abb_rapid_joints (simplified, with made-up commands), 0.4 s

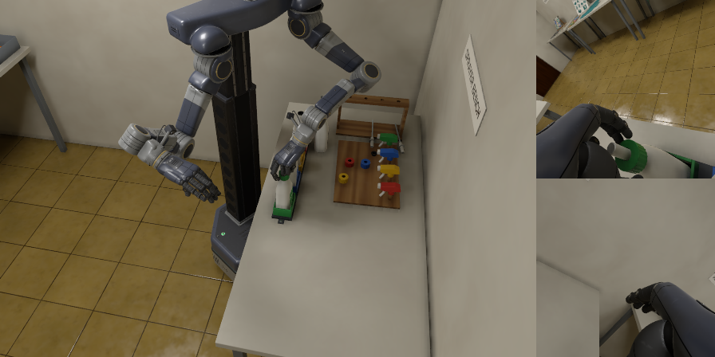R joints 87 42 -22 91 80 -99 -50, 382 -502 411, 39 15 -91, 85 31 42, 96, tips 15 -12 123, 21 106 124, 4 106 125, -13 107 122, -28 104 102. L joints 13 58 -97 91 70 -49 -22, 325 -124 199, 1 0 -100, 15 99 0, 47, tips 15 -16 124, 24 -78 126, 6 -78 125, -10 -41 66, -21 -39 59. Torso joints 701. Base. Camera 1171 -918 1331, -54 46 -71, 66 75 -3
T_ROB_R: MoveAbsJ [86.6,42.3,-22.0,91.0,79.7,-98.9,-49.5], v10, fine, tool0;
T_ROB_R: g_MoveTo 96.0;
T_ROB_R: Set_thumb [15.0,-12.0,123.1];
T_ROB_R: Set_index [21.1,105.7,124.2];
T_ROB_R: Set_middle [4.0,106.3,125.3];
T_ROB_R: Set_ring [-12.5,106.7,121.6];
T_ROB_R: Set_little [-28.1,104.4,102.2];
T_ROB_L: MoveAbsJ [13.1,57.8,-96.9,91.0,70.3,-49.3,-22.4], v10, fine, tool0;
T_ROB_L: g_MoveTo 47.0;
T_ROB_L: Set_thumb [14.8,-15.9,124.4];
T_ROB_L: Set_index [23.6,-77.8,125.5];
T_ROB_L: Set_middle [6.2,-77.9,125.2];
T_ROB_L: Set_ring [-10.0,-40.6,65.9];
T_ROB_L: Set_little [-21.2,-39.4,59.5];
Set_torso [701.0];
Set_base [0.0,0.0,0.0];

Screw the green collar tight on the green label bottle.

T_ROB_R: MoveAbsJ [86.6,42.3,-22.0,91.1,79.7,-98.9,-49.5], v10, fine, tool0;
T_ROB_R: Set_thumb [14.9,-12.0,123.1];
T_ROB_R: Set_ring [-12.6,106.7,121.6];
T_ROB_L: MoveAbsJ [13.0,57.8,-96.8,90.8,70.5,-49.4,-22.7], v10, fine, tool0;
T_ROB_L: g_MoveTo 18.3;
T_ROB_L: Set_thumb [14.8,-27.9,124.4];
T_ROB_L: Set_index [23.6,-65.8,125.5];
T_ROB_L: Set_middle [6.1,-65.9,125.2];
T_ROB_L: Set_little [-21.8,-39.5,59.0];
Set_base [-0.2,0.0,0.0];
